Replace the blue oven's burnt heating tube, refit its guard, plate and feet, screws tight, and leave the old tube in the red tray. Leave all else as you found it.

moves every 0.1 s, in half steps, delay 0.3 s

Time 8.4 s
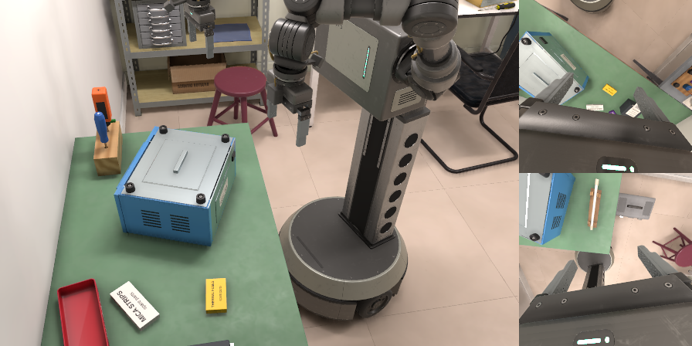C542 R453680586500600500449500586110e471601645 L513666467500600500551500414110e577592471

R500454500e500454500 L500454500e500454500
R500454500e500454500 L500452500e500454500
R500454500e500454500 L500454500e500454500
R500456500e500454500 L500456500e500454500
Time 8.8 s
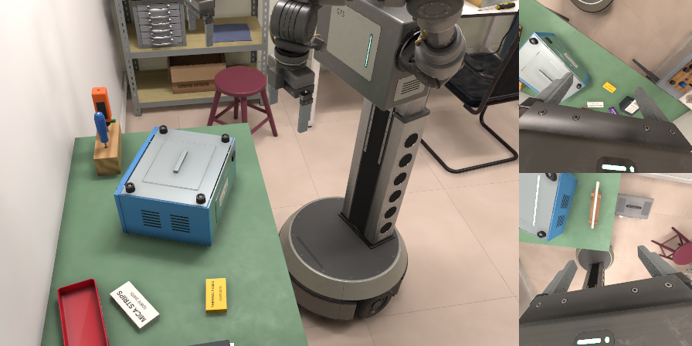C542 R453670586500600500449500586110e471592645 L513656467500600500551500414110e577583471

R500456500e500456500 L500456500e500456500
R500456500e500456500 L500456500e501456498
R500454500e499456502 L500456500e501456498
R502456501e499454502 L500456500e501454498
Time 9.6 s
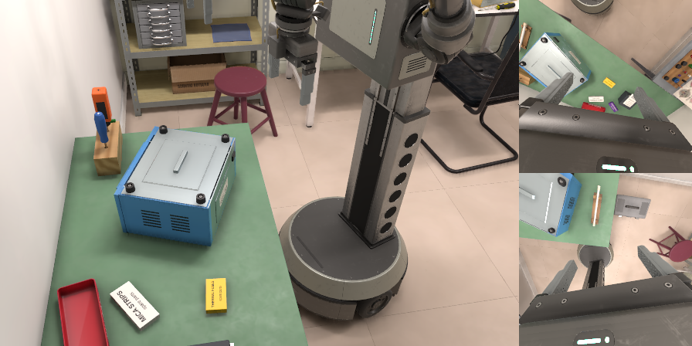C542 R453653586500600500449500586110e471574645 L513639467500600500551500414110e577565470

hold
hold
hold
hold
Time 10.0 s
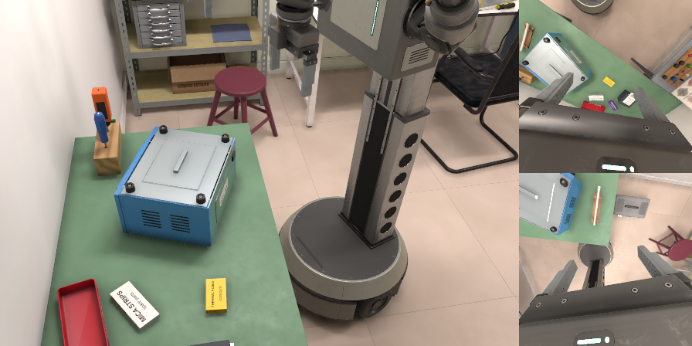C542 R453651586500600500449500586110e470572645 L513636467500600500551500414110e577563469

B500500505
L500500500 B500500519
L501500498 B500500537
R503500495 L504500496 B500500553
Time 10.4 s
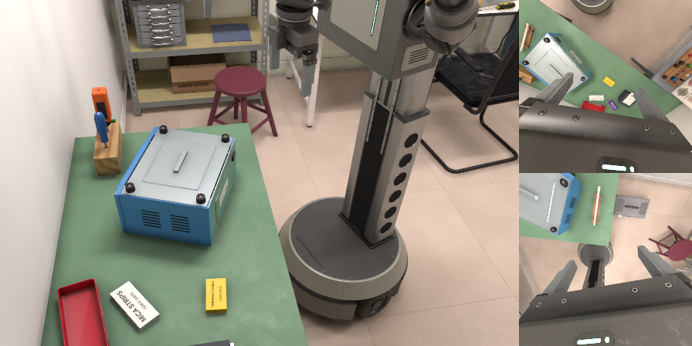C542 R453650586500600500449500586110e470572645 L513636467500600500551500414110e577563470

R504498491 L508500493 B500500563
B500500567
B500500564
B500500555
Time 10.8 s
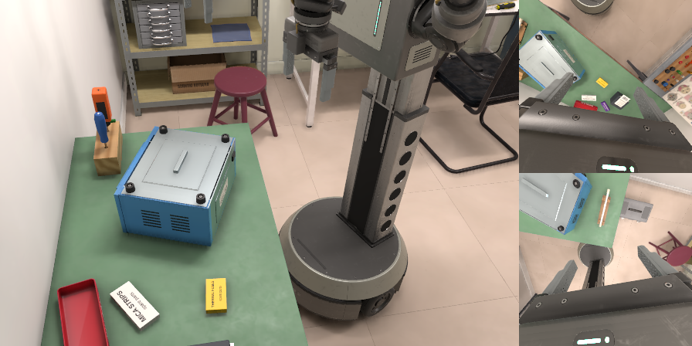C542 R454651570500600500439500579110e464572627 L528636459500600500561500421110e594563469

R497500505 L497498505 B500500540
B500500522
R496500504 L494500504 B503500507
R496500504 B513500500
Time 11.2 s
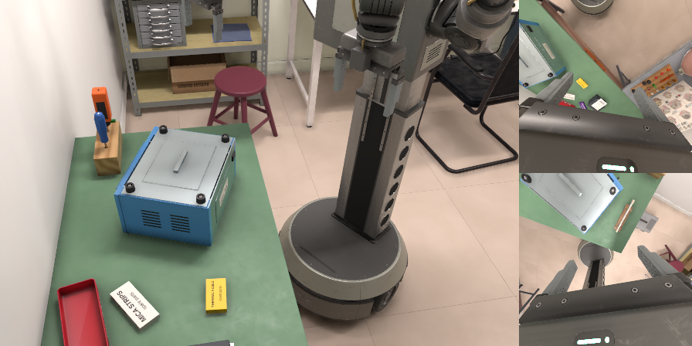C542 R461650545500600500426500567110e459572606 L553636449500600500574500433110e615563471

B527500499
B541500499
B551500500
B559500500
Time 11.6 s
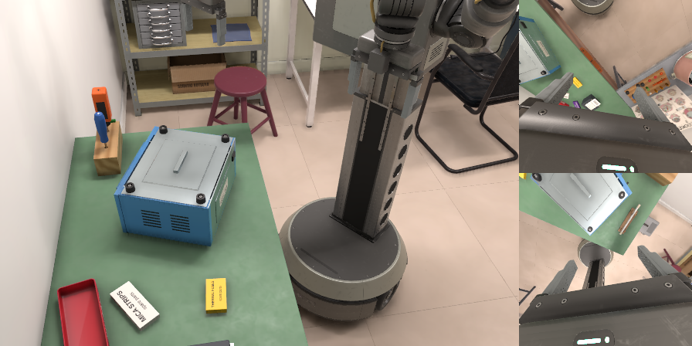C542 R460650541500600500424500565110e456572600 L555636447500600500576500435110e612563467

B561500500
B560500500
R504498506 B555500500
R504498506 B546500500
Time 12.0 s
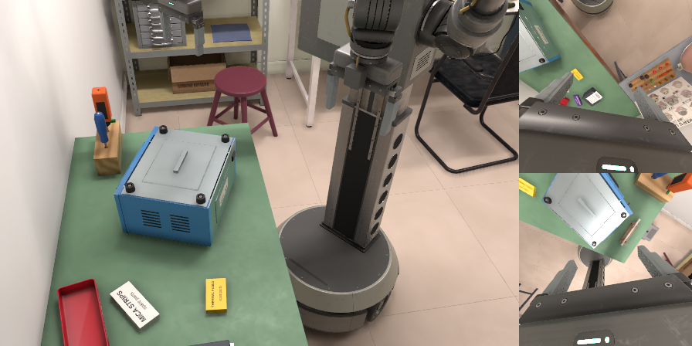C542 R444651523500600500424500565110e440572583 L539637429500600500576500435110e597563449

B534500500
L504496504 B520500501
hold
hold
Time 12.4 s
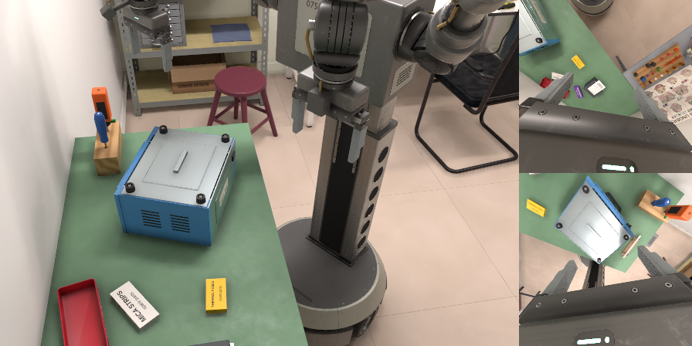C542 R430651506500600500424500565110e427572568 L524637412500600500576500434110e584563434

hold
hold
hold
hold
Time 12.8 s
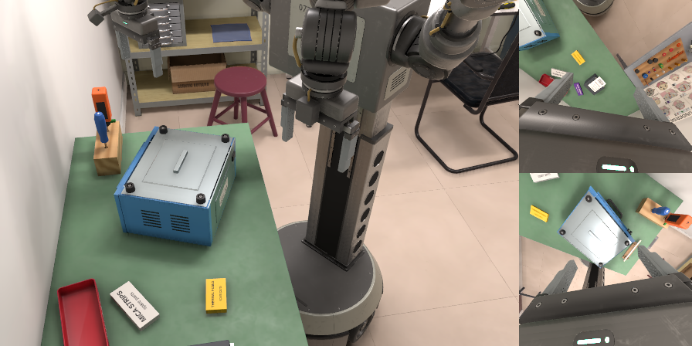C542 R428650504500600500424500565110e426572566 L523636410500600500576500435110e583563433

hold
hold
hold
B500500497
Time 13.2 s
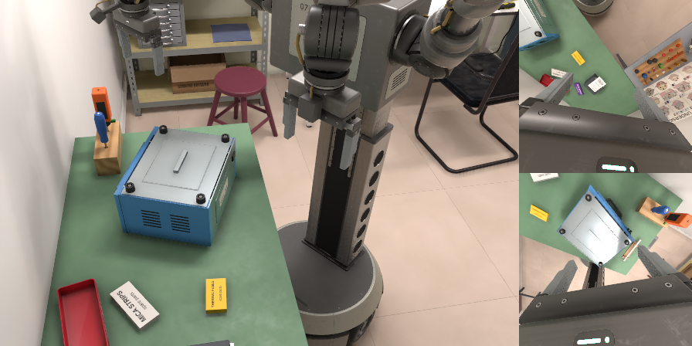C542 R428651504500600500424500565110e426572566 L522637410500600500576500435110e583563433

B499500486
B498500468
R496502503 L495500502 B497500450
R496500509 B496500439
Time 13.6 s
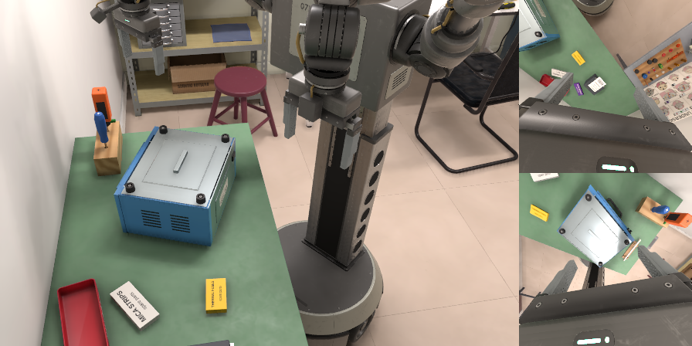C542 R428650505500600500425500566110e426572568 L522636411500600500575500434110e581563433

B495500435
L499498506 B496500438
B497500448
B497500463
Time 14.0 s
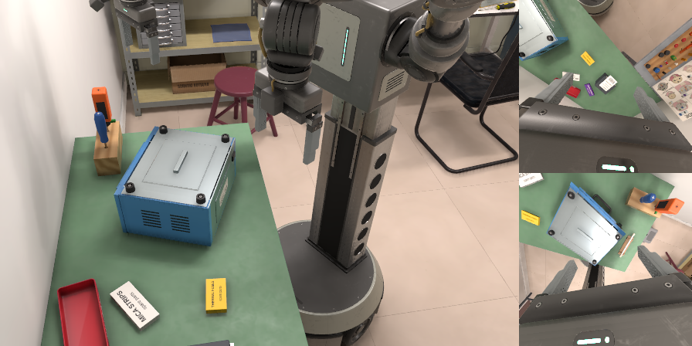C542 R423651526500600500435500576110e432572591 L502636418500600500565500424110e562563432

B498500483
R504500493 L504500493
L504500496
hold
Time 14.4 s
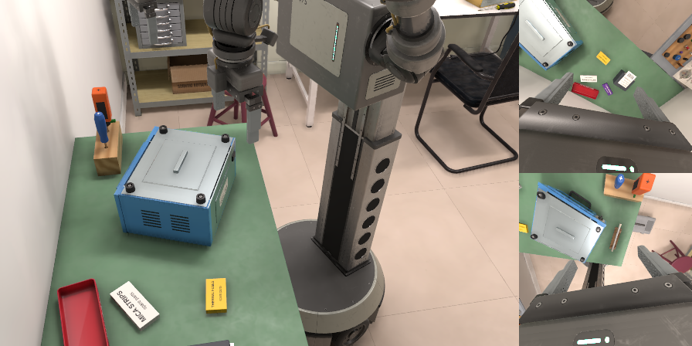C542 R422651546500600500446500584110e438572606 L485636429500600500554500416110e549563433

hold
hold
hold
hold
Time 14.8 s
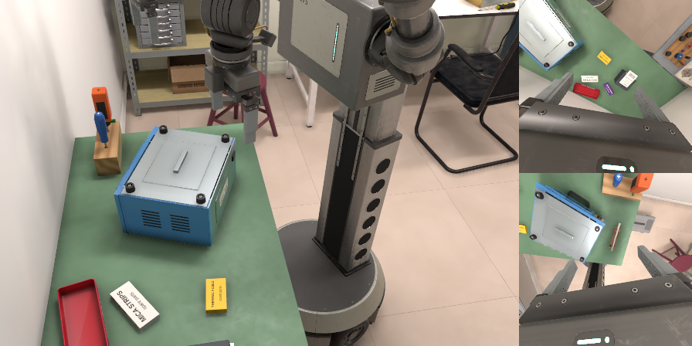C542 R422651545500600500446500584110e438572605 L486636428500600500554500416110e550563433

hold
R492508503500494500465 L504506497500506500460
R481520506500486500500 L505514498500514500460
R467534513500476500500 L508524497500526500460
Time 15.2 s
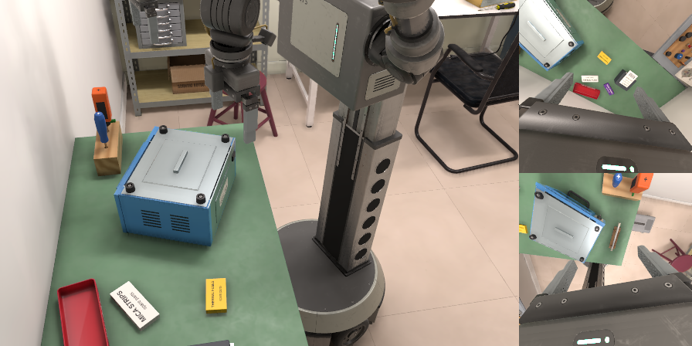C542 R422651545500600500446500584110e438572605 L486636428500600500554500416110e550563433

R456544516500468500500 L511530496500534500460
R448552519500462500500 L513534493500538500460
R444554519500460500500 L515536492500540500460
R444554519500460500500 L515538492500542500463
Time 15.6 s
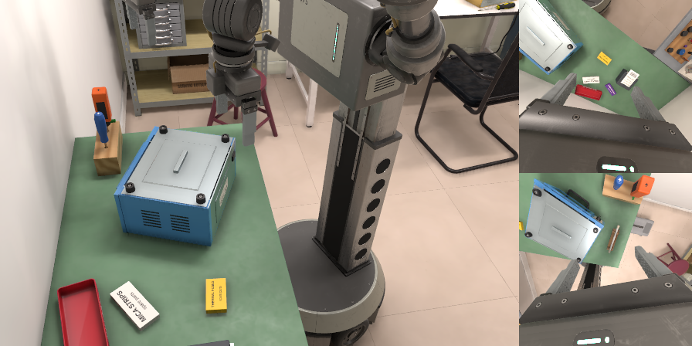C542 R418655547500600500437500578086e435575606 L487639428500600500544500410085e551564430

R445554520499460502500 L514538494500542500500
R445554520499458502500 L514536494500542500500
R445554521499458502500e476540499 L514536494500542500500e508522475
R443554521500460500500 L514536494500542500500
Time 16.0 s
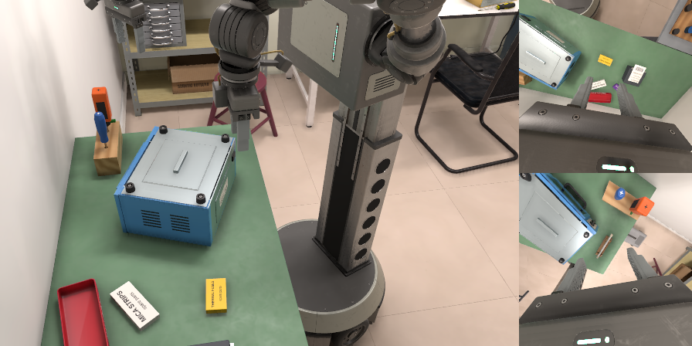C542 R407665550501600500419501559075e431582606 L490647426500600500518500402031e553567426

R443556521500460500500e475548496 L515538492500540500500
R444556519500460500500e476548495 L514538494500540500500e507524477
R445554520499460502500e477554497 L515538492500542500500e508532470
R445554520499458502500e479552494 L516536495500542500500
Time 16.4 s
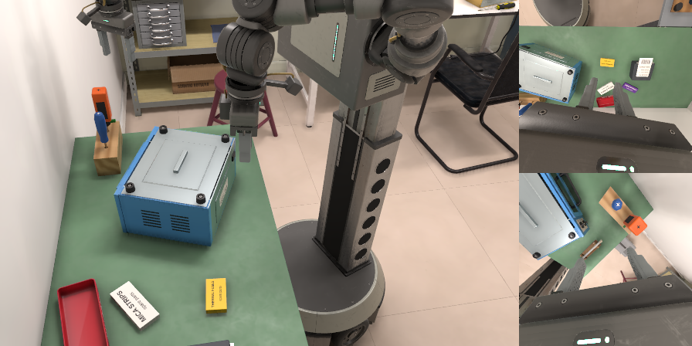C542 R396676554501600500406501534075e426590605 L492654425500600500490500401030e555571422

R445554520499458502500e481546488 L515536492500542500500
R447552521501460503500e482546487 L514536494500540500500
R451548518501464503500e485544486 L514538494500542500500e506526479
R462540514500472500500e488538487 L516538495500542500500e507534472
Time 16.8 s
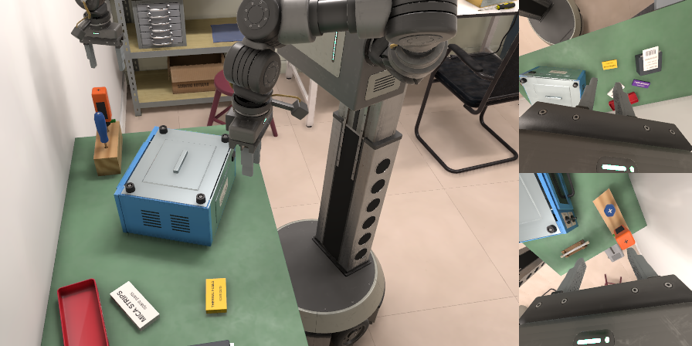C542 R385687558501600500400501508075e422600604 L495661424500600500463500407030e556576418

R473526509500480500500e492526489 L517538493500542500500e506534474
R485512504 L515536492500540500500e506524483
R495504502 L517538493500542500500
L516536495500542500500e506526483
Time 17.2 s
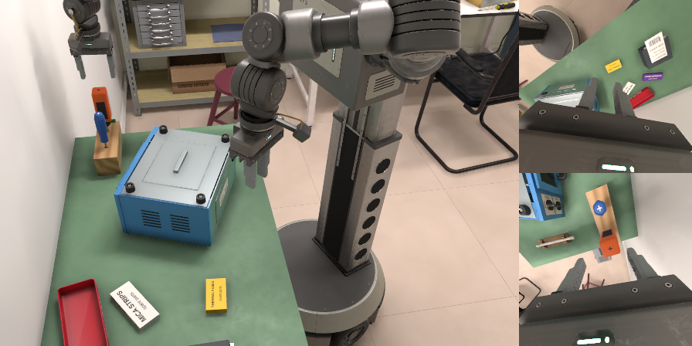C542 R377695561501600500401501486075e420607601 L498668423500600500439500421030e557581413

L514536494500542500500e507534477
L514538494500540500500e506534479
R501500498500498500500 L515538492500540500500
L515536492500542500500
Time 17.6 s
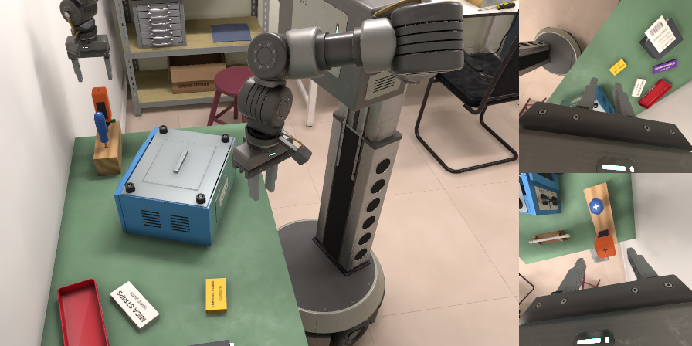C542 R375696562500600500401500483075e419607601 L501675421500600500419500441030e559586410

L514536494500542500500e505528485
L516538495500542500500e507536481
L514538494500542500500e507536481
L515538492500542500500
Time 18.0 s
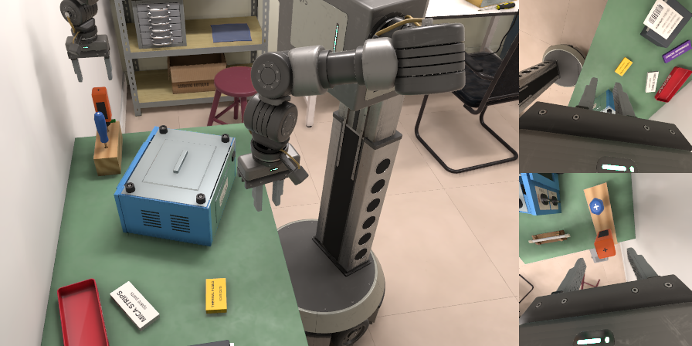C542 R375696561500600500402500482075e419607601 L504683420500600500406500465030e560592407

R500500500 L515538492500540500500
L514536494500538500500
L513532496500536500500
L511524496500530500500e508526488
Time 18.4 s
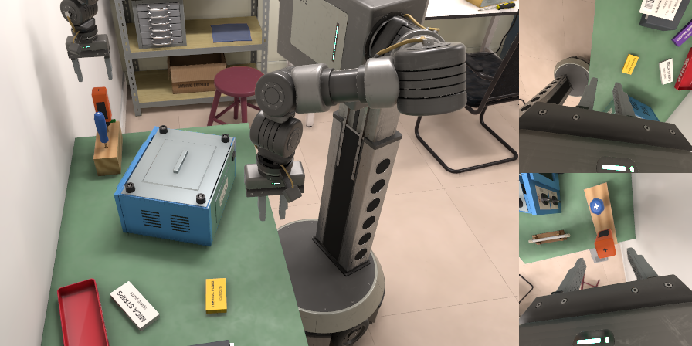C542 R376696561500600500402500482075e419607601 L506690418500600500400500493030e561598404

L508518497500522500500e508528488
R500500500 L504510497500512500500
hold
hold
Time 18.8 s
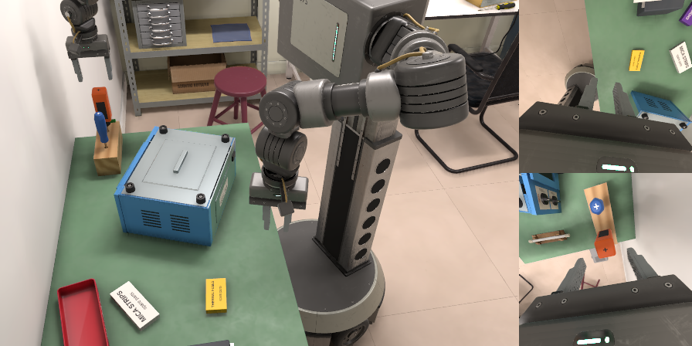C542 R375696562500600500402500482075e419607601 L509696418500600500401500515030e562602402

hold
hold
R500516500
R503532499e495526506
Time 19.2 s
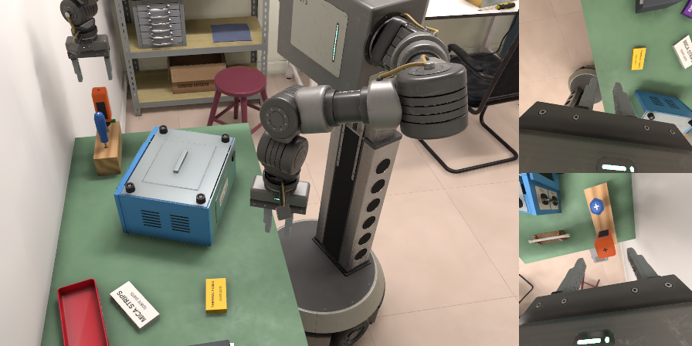C542 R375696562500600500402500482075e419607601 L509697417500600500402500519030e563603401

R502554501e490546506
R499568502501498503500
R499576502
R500576500
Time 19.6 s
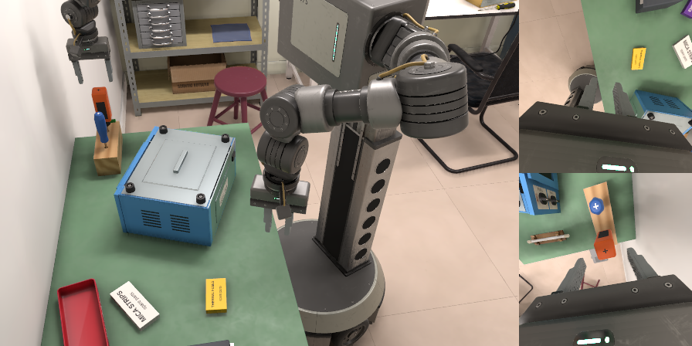C542 R376700561500600500402500482075e418612601 L509697417500600500402500519030e563603401

R500574500e493558496
R500572500
R500560500
R499544502
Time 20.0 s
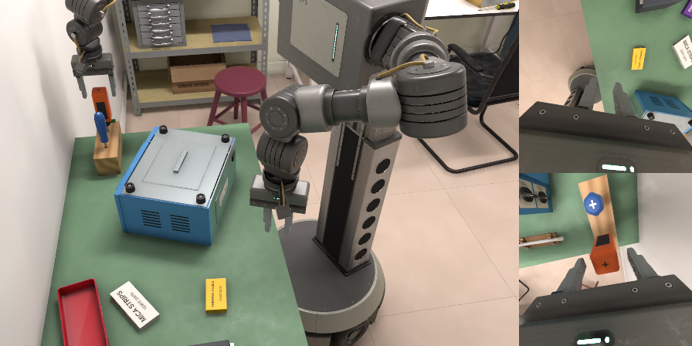C542 R376715562499600501402499481075e417622601 L509697417500600500402500519030e563603401

R500524500
hold
hold
R500498500500500500460
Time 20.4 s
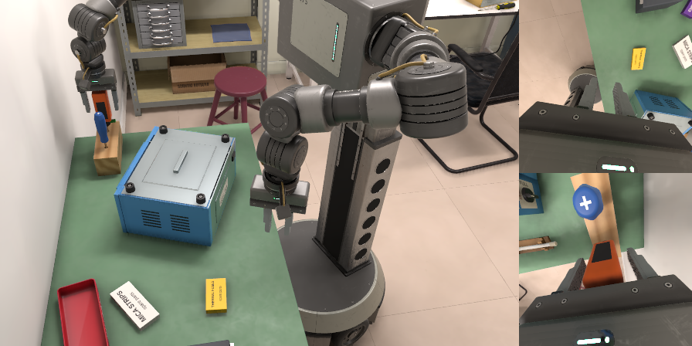C542 R375725562499600501402499481075e416629600 L509697417500600500402500518030e563603401

R500498500500500500460
R500498500500500500460
R500500500500500500460
R500500500500500500460
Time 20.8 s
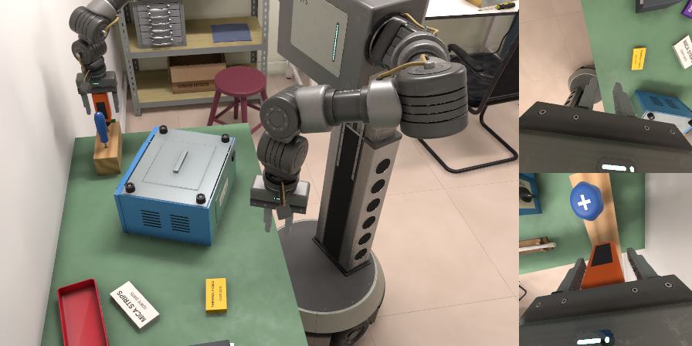C542 R375726562499600501402499481075e416629599 L509697417500600500402500518030e563603401

R502500501500500500460
R500500500500500500490
R500500500500500500490
R500500500500500500490
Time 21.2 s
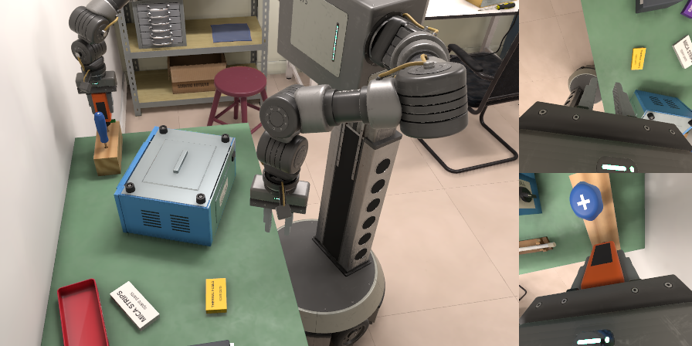C542 R375726562499600501402499481042e416629599 L509697417500600500402500518030e563603401

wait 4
R500480500
R500456500
R500420500
R502394501
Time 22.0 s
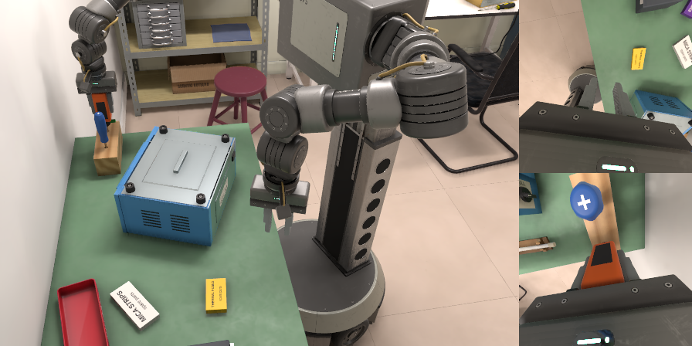C542 R375726562499600501402499481042e416628600 L509697417500600500402500518030e563603401

R504378500
R510376498
R532390485e514430512
R560408470e519426512
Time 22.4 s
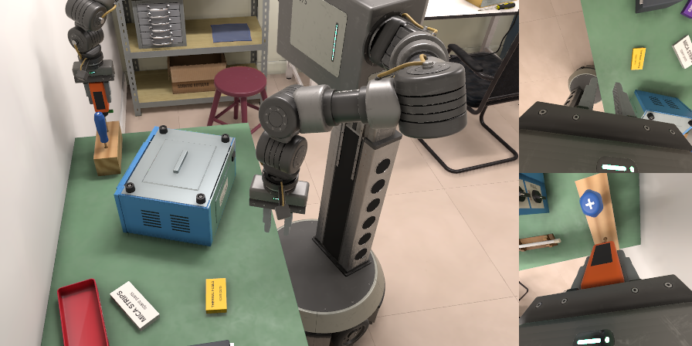C542 R375711562499600500402499481042e417618603 L509697417500600500402500518030e563603401

R586432458e518436509
R600446452499500497500e518442504
R606454448e517448497
R606458448e516454490
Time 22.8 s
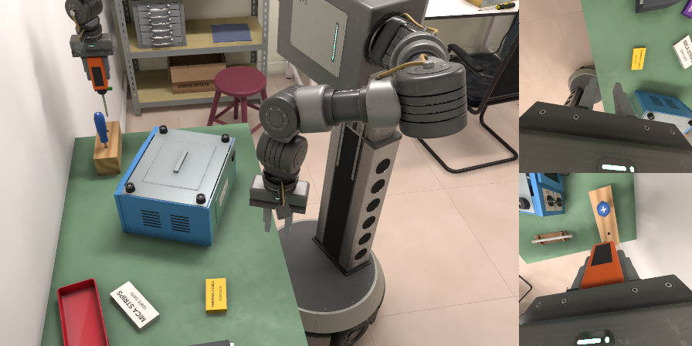C542 R382691558498600500402499481042e420605605 L509697417501600500402500518030e563603401

R607462446e513462482
R607470446e518456473
R607480446e515462465
R603490451499502497500e513474462
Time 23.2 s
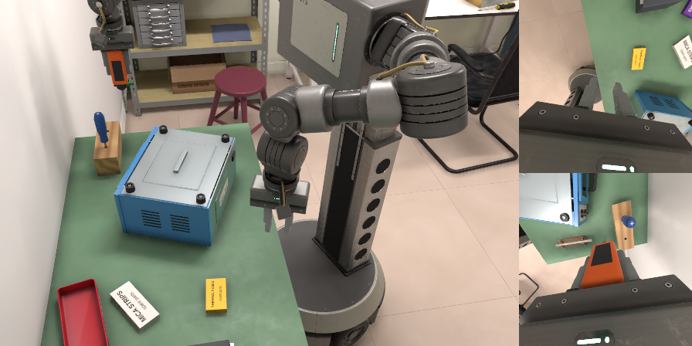C542 R402682549499600500402499481042e423596604 L509697417500600500402500518030e563603401

R580504462e504492466
R553514475
R527514487
hold
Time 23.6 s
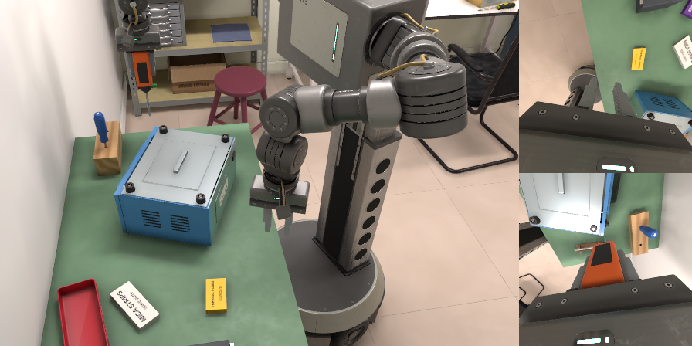C542 R422679539500600500402500482042e426591597 L509697417500600500402500518030e562603401

hold
R502498501
hold
hold
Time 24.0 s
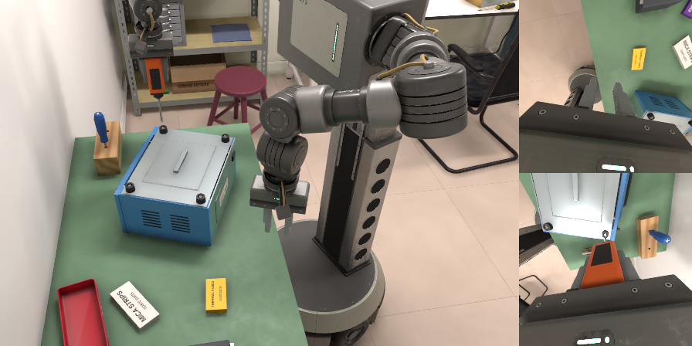C542 R427681537500600500402500482042e425591595 L509697417500600500402500518030e562603401

R500510500
R500520500
R502524501
R502520501
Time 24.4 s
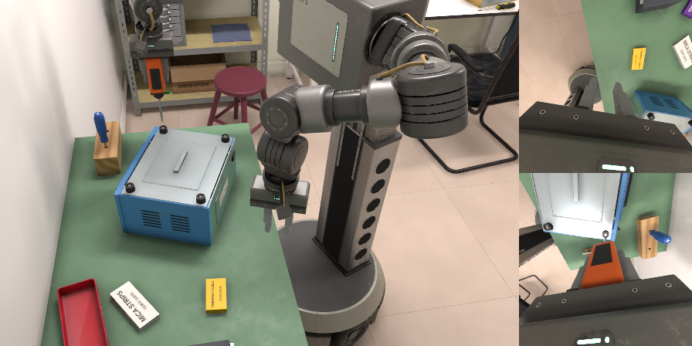C542 R427681537500600500402500482042e425592595 L509697417500600500402500518030e563603401

R502520501
R502518501
hold
R500514500
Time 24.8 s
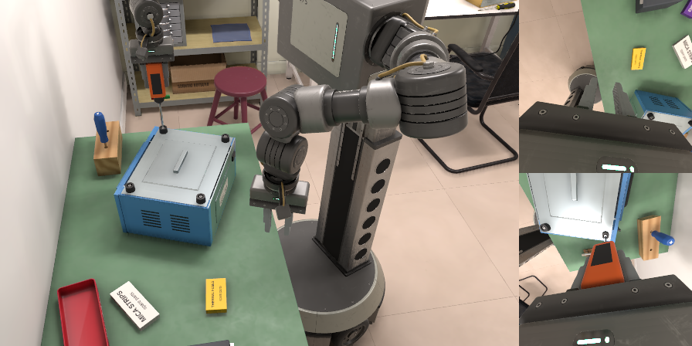C542 R427686537500600500402500482042e424595594 L509697417500600500402500518030e563603401

hold
hold
hold
hold
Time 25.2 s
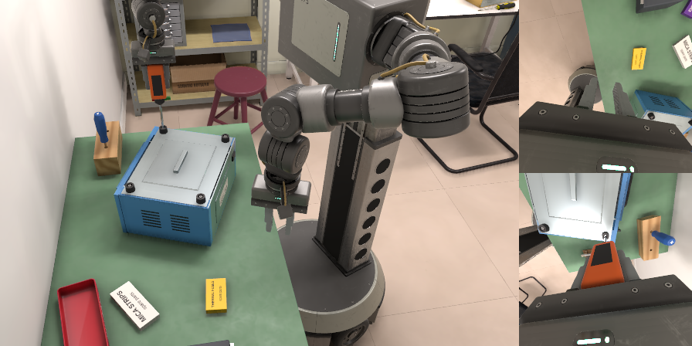C542 R427686537499600500402499482042e424595594 L509697417500600500402500518030e562603401

hold
hold
hold
hold
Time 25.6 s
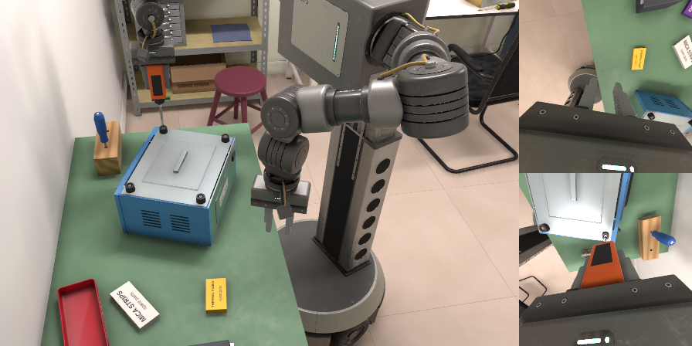C542 R427686537499600500402499482042e424595594 L509697417500600500402500518030e562603401

hold
hold
hold
hold
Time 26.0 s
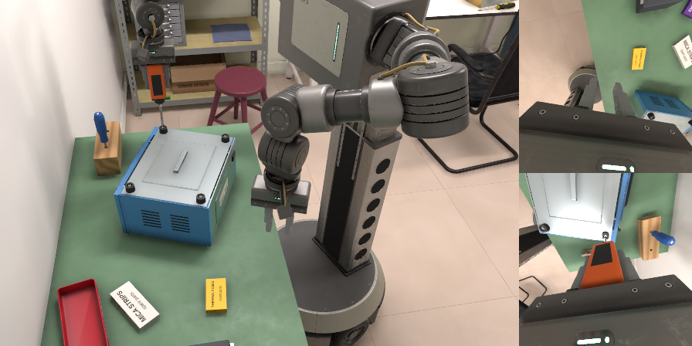C542 R427686537500600500402500482042e424595594 L509697417500600500402500518030e562603401

hold
hold
hold
hold
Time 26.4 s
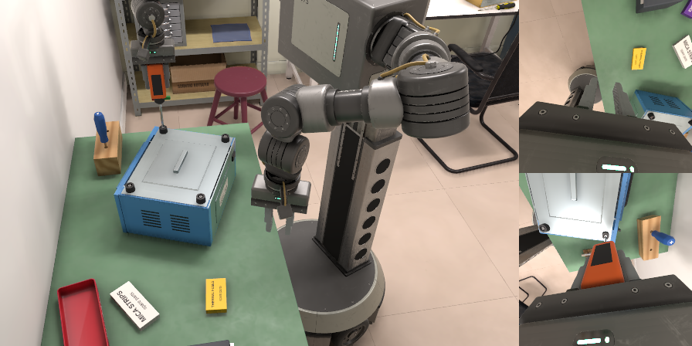C542 R427686537499600500402499482042e424595594 L509697417500600500402500518030e562603401

hold
hold
hold
hold
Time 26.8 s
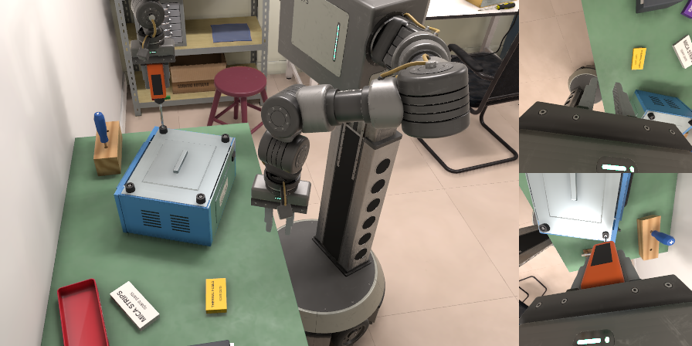C542 R427686537499600500402499482042e424594594 L509697417500600500402500518030e562603401

hold
hold
hold
hold
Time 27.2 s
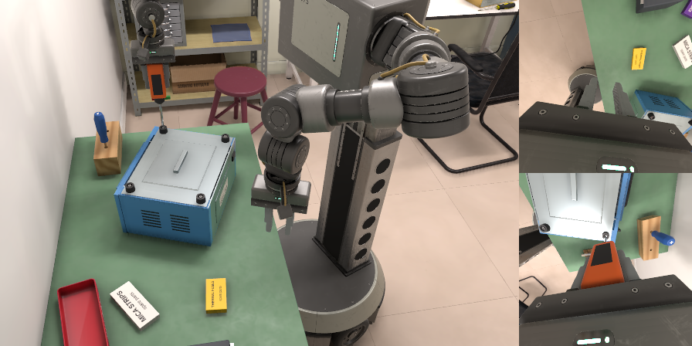C542 R427686537500600500402500482042e424595594 L509697417500600500402500518030e563603401

hold
R497502501
R498484499
R496464485
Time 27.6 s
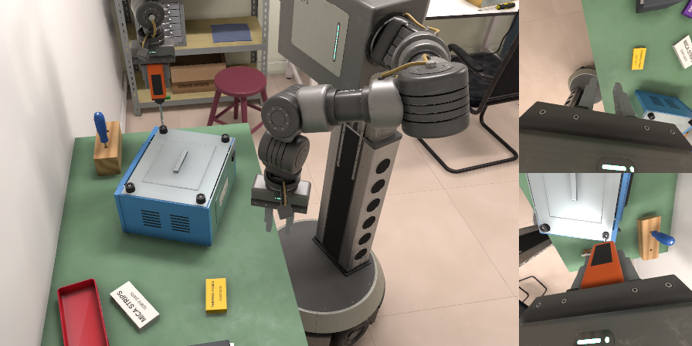C542 R427686537500600500402500482042e424595594 L509697417500600500402500518030e563603401

R495452466
R491464433e518476437
R487482402e520488407
R479496380
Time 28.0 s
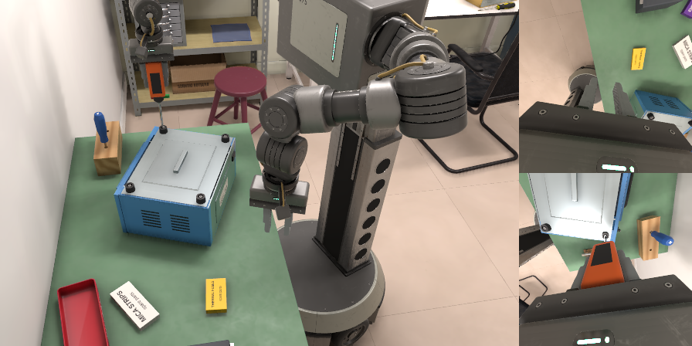C542 R426682535501600500402501482042e425592593 L508697417501600500402501518030e563603401

R476502378
R476504383499500502500
R478502384
R479500385
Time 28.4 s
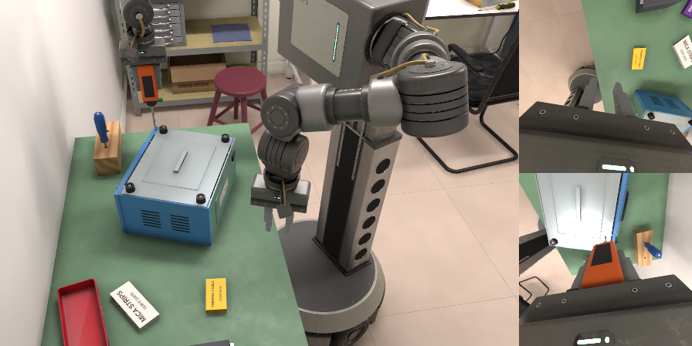C542 R423679517501600500402501482042e429591573 L509697417500600500402500518030e563603401

R480500383
R480502387
R479504394
R483506418e580554393
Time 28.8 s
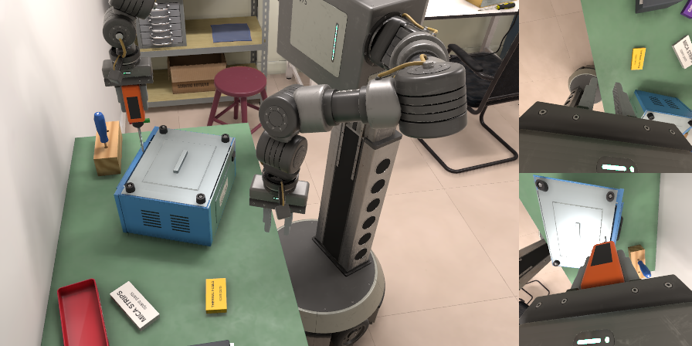C542 R419679494501600500402501482042e439597550 L509696417500600500402500519030e562603401

R489508445
R495504475
hold
hold
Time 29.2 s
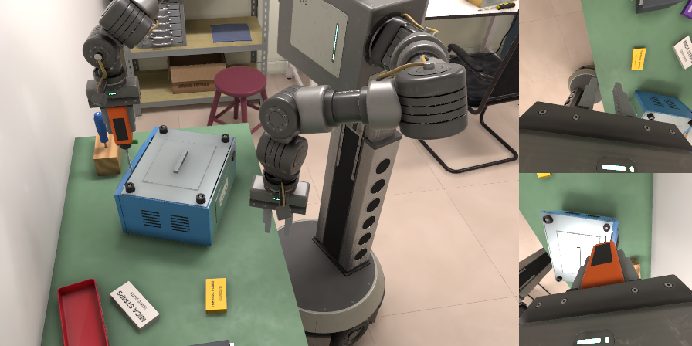C542 R416681476501600500402501482042e453606529 L509697417500600500402500518030e562603401

hold
R500498500
hold
hold
